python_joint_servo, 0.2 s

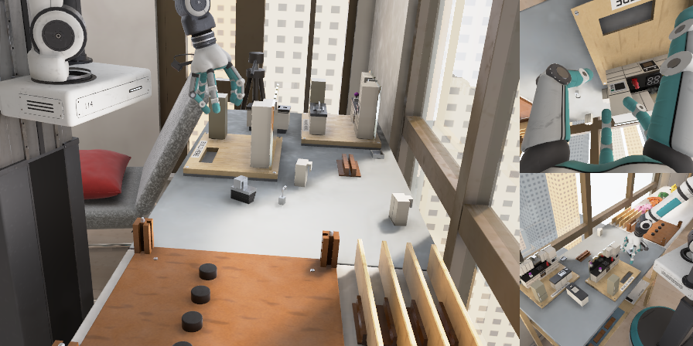R joints -38 -3 144 -15 23 14, 373 216 184, 29 10 -95, 75 59 29, 65, tips 0 -45 147, 113 -37 129, 22 30 147, -22 31 147, -113 -36 129. Torso joints 762. Base. Camera 927 -974 518, -33 87 -37, 93 36 4
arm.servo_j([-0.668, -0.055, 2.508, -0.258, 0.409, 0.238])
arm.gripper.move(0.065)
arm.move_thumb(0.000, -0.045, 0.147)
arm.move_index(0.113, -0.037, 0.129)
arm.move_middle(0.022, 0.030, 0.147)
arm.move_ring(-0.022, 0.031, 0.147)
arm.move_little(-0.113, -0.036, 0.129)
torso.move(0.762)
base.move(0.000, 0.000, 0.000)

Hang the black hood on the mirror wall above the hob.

arm.servo_j([-0.579, -0.008, 2.487, -0.205, 0.402, 0.048])
arm.gripper.move(0.053)
arm.move_thumb(0.000, -0.033, 0.147)
arm.move_index(0.113, -0.036, 0.129)
arm.move_middle(0.019, 0.026, 0.147)
arm.move_ring(-0.019, 0.026, 0.147)
